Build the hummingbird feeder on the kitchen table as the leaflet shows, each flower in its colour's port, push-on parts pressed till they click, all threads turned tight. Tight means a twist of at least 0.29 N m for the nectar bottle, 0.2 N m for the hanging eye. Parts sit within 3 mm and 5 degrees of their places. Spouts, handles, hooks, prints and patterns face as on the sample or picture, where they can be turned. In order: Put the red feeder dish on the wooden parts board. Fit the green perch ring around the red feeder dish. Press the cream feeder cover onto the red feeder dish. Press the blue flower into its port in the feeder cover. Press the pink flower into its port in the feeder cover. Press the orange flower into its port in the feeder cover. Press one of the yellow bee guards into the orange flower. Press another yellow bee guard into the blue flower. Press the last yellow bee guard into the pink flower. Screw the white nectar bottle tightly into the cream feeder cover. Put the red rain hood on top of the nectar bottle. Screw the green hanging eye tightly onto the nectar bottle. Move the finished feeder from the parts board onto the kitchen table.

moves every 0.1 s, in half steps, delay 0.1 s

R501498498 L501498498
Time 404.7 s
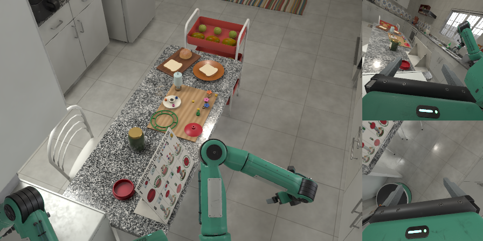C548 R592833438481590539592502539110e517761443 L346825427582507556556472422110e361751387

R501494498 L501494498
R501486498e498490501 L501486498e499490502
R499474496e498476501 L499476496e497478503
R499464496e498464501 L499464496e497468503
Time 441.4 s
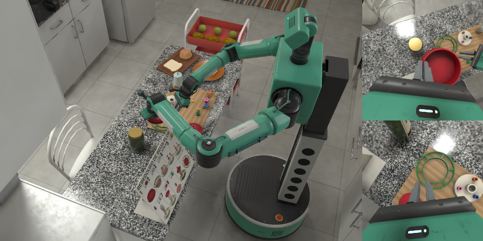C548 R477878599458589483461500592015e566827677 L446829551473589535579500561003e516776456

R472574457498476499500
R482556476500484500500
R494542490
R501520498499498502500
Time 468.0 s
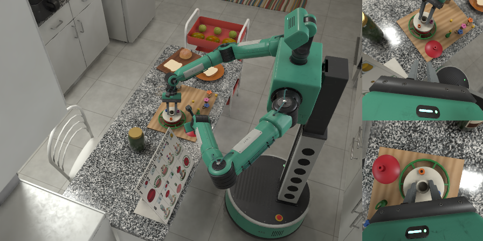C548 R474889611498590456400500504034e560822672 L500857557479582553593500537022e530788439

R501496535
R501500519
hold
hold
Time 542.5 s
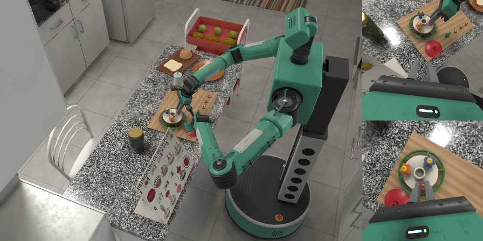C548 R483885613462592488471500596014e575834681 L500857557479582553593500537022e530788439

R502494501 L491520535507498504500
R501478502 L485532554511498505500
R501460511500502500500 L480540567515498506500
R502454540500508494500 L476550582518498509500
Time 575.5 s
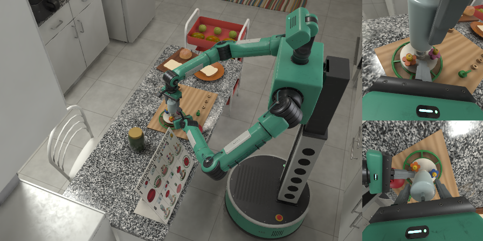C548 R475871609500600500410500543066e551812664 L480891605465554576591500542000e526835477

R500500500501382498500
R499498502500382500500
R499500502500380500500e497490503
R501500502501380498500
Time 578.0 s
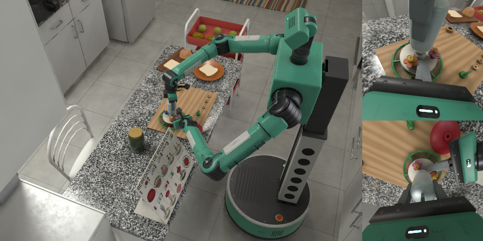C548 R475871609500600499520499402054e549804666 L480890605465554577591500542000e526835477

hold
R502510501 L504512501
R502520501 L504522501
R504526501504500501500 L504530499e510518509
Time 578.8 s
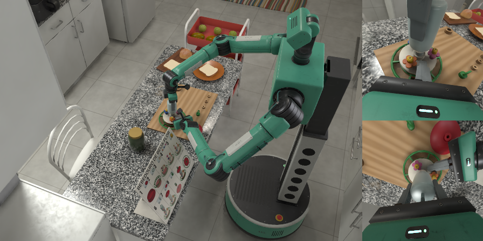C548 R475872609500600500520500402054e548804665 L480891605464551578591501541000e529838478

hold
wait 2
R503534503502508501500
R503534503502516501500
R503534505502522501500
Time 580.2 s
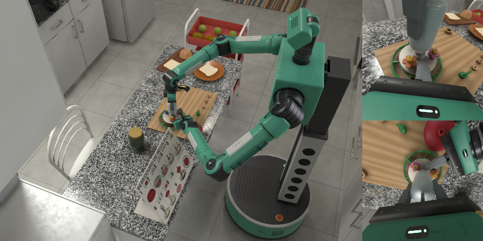C548 R475872609500600500501500400054e549804665 L480891605464550579591501541000e529839477

R498504501
L504504499
hold
R504498501500500500500
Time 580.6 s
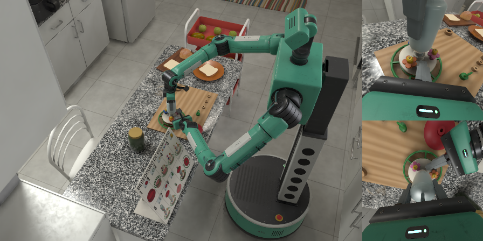C548 R474871610500600499503499400054e549804666 L479890606464550579591501541000e529839477

hold
R502498501
hold
hold
R502498501500500500513 L509492488e503500490
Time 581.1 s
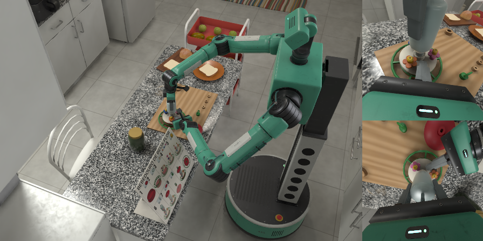C548 R474871610500600499503499400054e549804666 L479890606464550579591501541000e529839477

R502496501500502500500 L515478475e511502474
R502492499500510500500 L522462458498500499500e513490454
R504486499500520500500 L528454441496500499500
R504476499500534500500 L534448426489502495500
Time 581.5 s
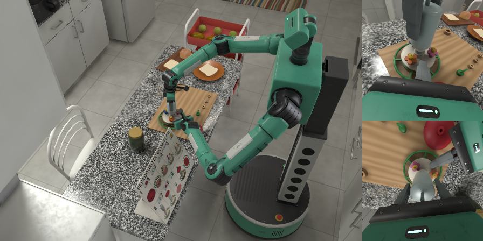C548 R474870609500600499498499400067e549803666 L482885599464551578591501541000e533837467

R504466501500544500500 L539442417480502490500
R502456501499552502500 L541438412474504489500
R502452501499558502500 L541438410473504486500e487406432
R502450501500562500500 L539438409473504486500e494408438
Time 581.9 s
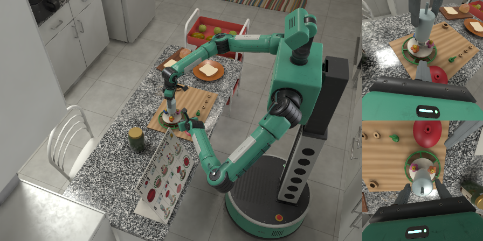C548 R474863609500600499464499407067e548800667 L490873581469564570592501540000e531821451

R504450501500562500500 L539438411472504488500e503416445
R504448501500562500500 L536446423476504489500e506430454
R501448502500562500500 L530454436480502490500
R501450502500562500500 L523466452484502491500
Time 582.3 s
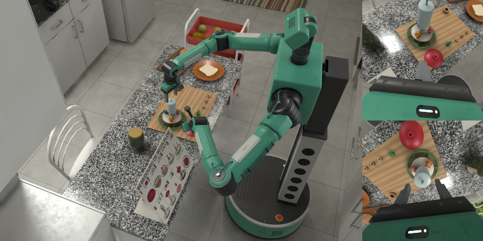C548 R474853609500600500431500428067e548797668 L497862565475577559592500538000e532808442

R502450501499560502500 L515476467489502495500
R509458498498560501500 L509488484
R514470493495562503500 L505494495
R525494486491562504500 L502498501498500499500
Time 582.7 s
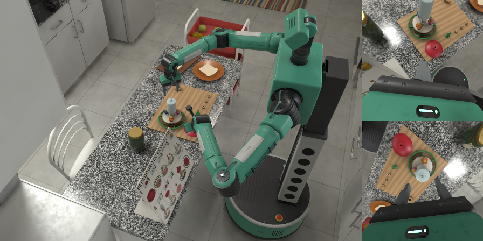C548 R475842609499600499404499471067e548794669 L500857557479582553593500537000e534802438

R537518479486560507500 L501498502
R547536471481558507500
R550546468479558509500
R553552467479558509500e538568527
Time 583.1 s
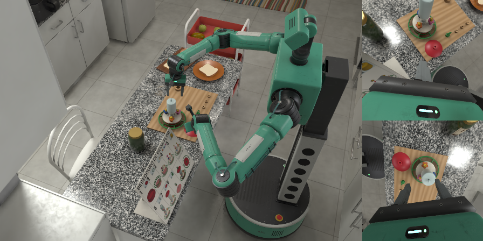C548 R483847604493599490401494515067e554803676 L500857557479583552593500537000e534802438

R553552467480558511500e541570524
R553550467480558511500
R553550467479556509500
R552550469479556509500
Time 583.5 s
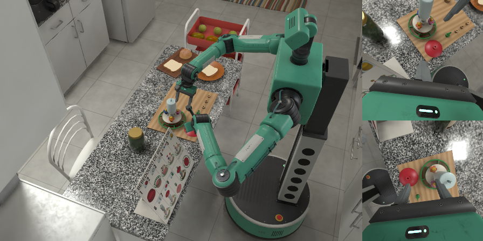C548 R493858596479596482417492556067e562817681 L500857557479583552593500537000e534802438

R552554470479556509500
R547568473481554509500
R539582477483546508500
R526588486490526506500
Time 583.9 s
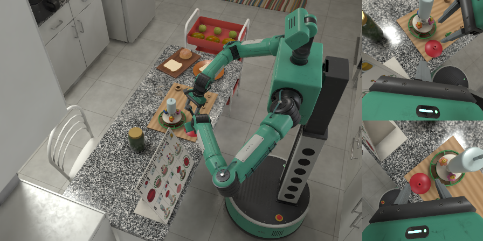C548 R503872590465592480446498584067e572832680 L500857557479583552593500537000e534802438

R511582497498510501500
R504566501
R502546501500500500500
R502522501
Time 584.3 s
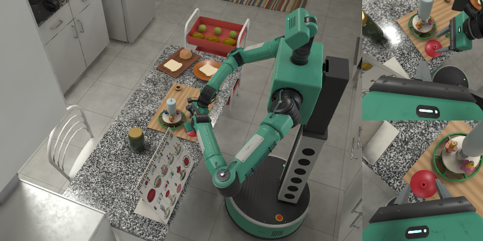C548 R505888589463591481453499588067e577839678 L500857557479583552593500537000e534802438

hold
hold
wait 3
R503496503
hold
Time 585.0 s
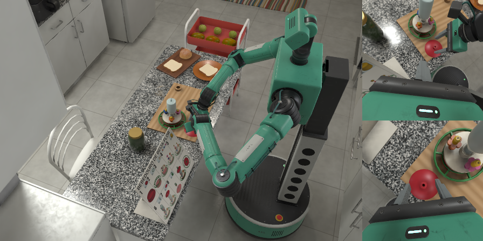C548 R505890589462591481453499588067e577839678 L500857557479583552593500537000e534802438

L503498503
hold
hold
hold
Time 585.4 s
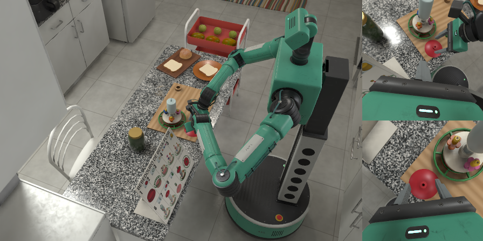C548 R505889589462591481453499588067e577839678 L500857557479583552593500537000e534802438

R502498501
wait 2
R500514500498500501466
R499528498
R501532498
R502526499
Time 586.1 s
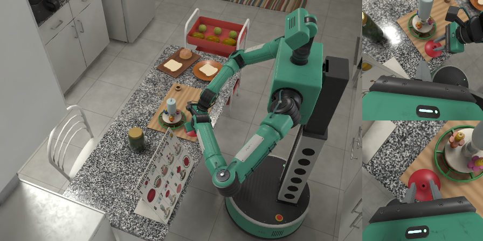C548 R505894589462590480453500588033e578841677 L500857557479583552593500537000e534802438

R504518501
hold
hold
hold
R501498502500500500484
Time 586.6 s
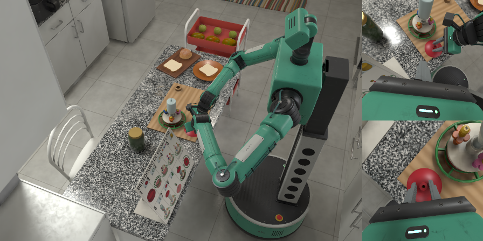C548 R505896589462590480453500588033e579842677 L500857557479583552593500537000e534802438

hold
hold
R502496501
hold
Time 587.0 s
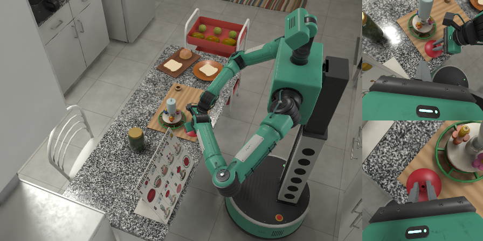C548 R505896589462590480453500588021e579842677 L500857557479583552593500537000e534802438

R502498501500500500495
R502488501
R502468501
R501442502
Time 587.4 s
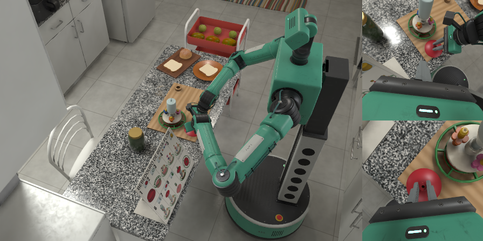C548 R505893589462590480453500588020e578841677 L500857557479583552593500537000e534802438

R499418504
R491400512500504500500
R481390524500508500500
R472384534500510500500
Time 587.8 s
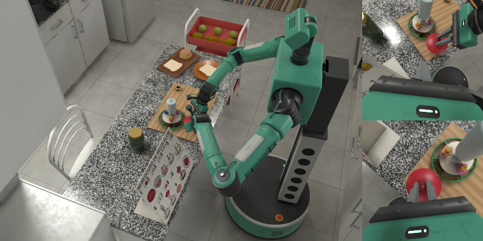C548 R503877590462590480455500589020e575836679 L500857557479583552593500537000e534802438

R469384539500512500500
R468386541500514500500
R466386541500514500500 L502498501
R469406537500512500500
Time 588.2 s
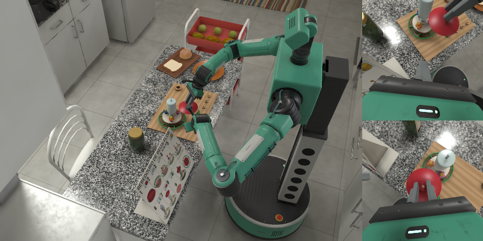C548 R495850599460590484464500593020e568823683 L500857557479583552593500537000e534802438

R475444531500510500500
R484486522500506500500
R493518511
R501526504
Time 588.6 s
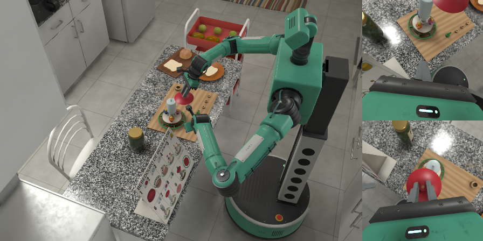C548 R491845604460591486468500595020e566820684 L500857557479583552593500537000e534802438

R502514501
hold
hold
R504500501
hold
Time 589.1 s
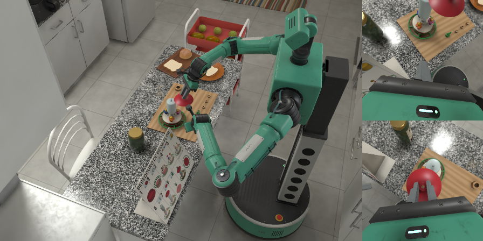C548 R491847604460590486468500595020e567821684 L500857557479583552593500537000e534802438

hold
R504500501
hold
R504498501
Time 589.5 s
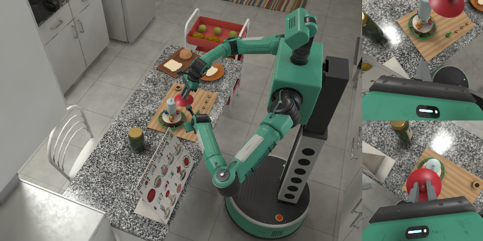C548 R491847604460590486468500595020e567821684 L500857557479583552593500537000e534802438

hold
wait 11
R486498505
R468498510
R448498517
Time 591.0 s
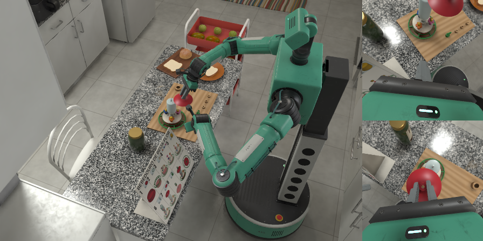C548 R488847605460591486468500595020e566820683 L500857557479583552593500537000e534802438

R437500520
R436506522
R445514518
R470524512
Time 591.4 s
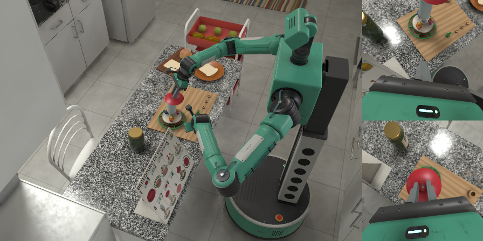C548 R476848608460591486468500595020e563818681 L500857557479583552593500537000e534802438

R491528504
R502524501
R504514501
hold
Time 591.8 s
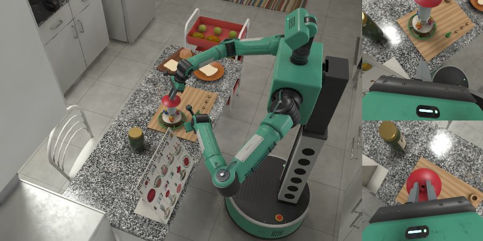C548 R473854609460590486468500595020e563820679 L500857557479583552593500537000e534802438

R503500503
hold
hold
R502504501
R502512501
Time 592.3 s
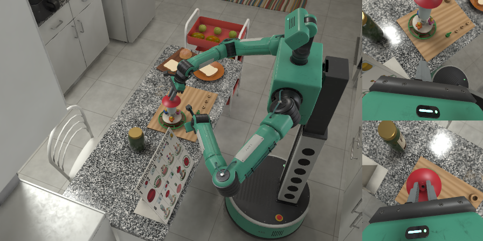C548 R473855609460590486468500595020e563820679 L500857557479583552593500537000e534802438

R502516501
R504514501
R504510501
R504506501
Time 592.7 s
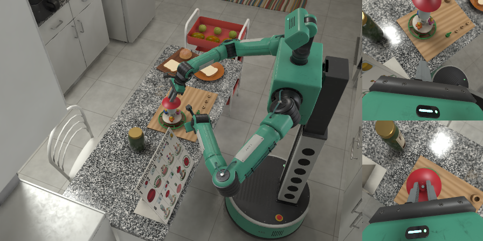C548 R473858609460590486468500595020e564822679 L500857557479583552593500537000e534802438

R502504501
hold
hold
R501500502500500500519
hold
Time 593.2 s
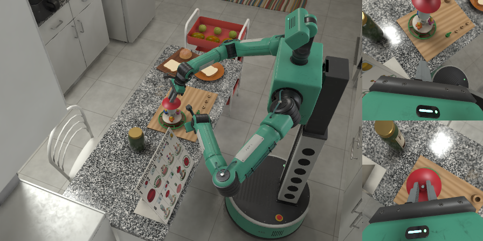C548 R473859609459590486468500595020e564822679 L500857557479583552593500537000e534802438

hold
R504498501
R504486501
R504470501
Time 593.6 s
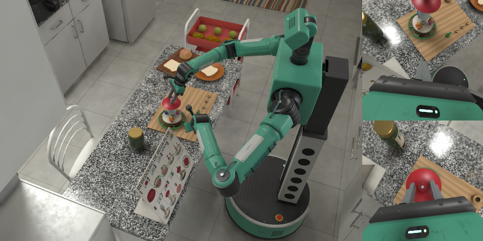C548 R473859609460590486468500595039e564822679 L500857557479583552593500537000e534802438

R508448502
R515434504503496497500
R539456510506488491500
R570512517511476482500
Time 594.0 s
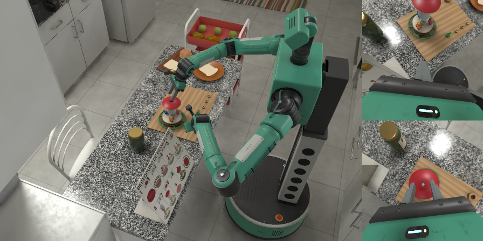C548 R474850609460591487467500595039e562818680 L500857557479583552593500537000e534802438

R593556523515470475500
R597572524516468473500
R597576526515468475500
R597578526515468475500
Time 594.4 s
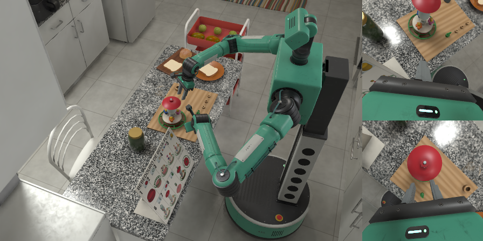C548 R493859614480597490446497584039e569819688 L500857557479583552593500537000e534802438

R593578525515468477500
R585580521515472477500
R564580517511478482500
R535578509506488491500
